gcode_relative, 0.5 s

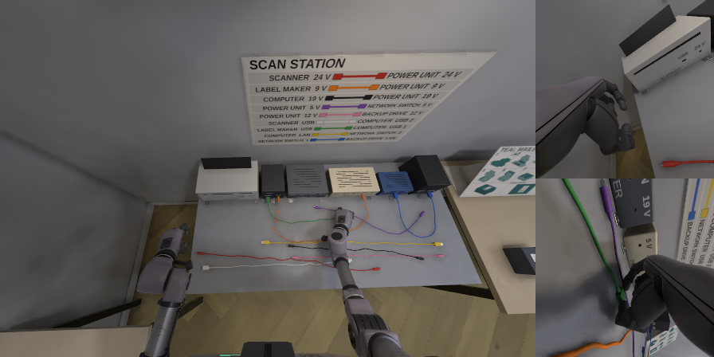R 409 -406 8, 13 -67 -73, 99 4 14, 8, tips 15 30 108, 22 62 109, 5 43 74, -11 40 66, -27 38 60. L 293 333 167, 10 2 -99, -98 -19 -10, 13, tips 16 -27 108, 23 -66 109, 5 -43 74, -11 -40 66, -27 -38 59. Base. Head 0 66. Camera 219 0 934, 41 0 -91, 0 -100 0

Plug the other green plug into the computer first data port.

T1 G91 G1 X-0.1 Y1.6 Z-3.9 A0.0 B0.0 C0.0 S7.3
T1 M100 (thumb) 0.6 1.9 -0.3
T1 M100 (index) 0.2 -1.0 -0.3
T2 G91 G1 X0.0 Y0.0 Z0.0 A0.0 B0.0 C0.0 S12.5
